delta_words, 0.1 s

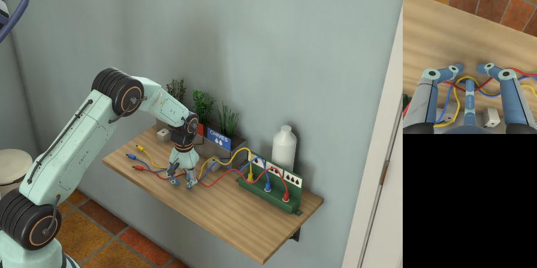R -61 1276 1378, 0 100 0, -57 0 82, 30, tips 0 -23 146, 19 12 146, -20 12 146. Base. Camera 1290, 0 62 79, 100 0 0

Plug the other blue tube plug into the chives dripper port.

R left 10 down 3 near 18 tipaway 0 open 1t500499501i501500501m500500501 B500500500
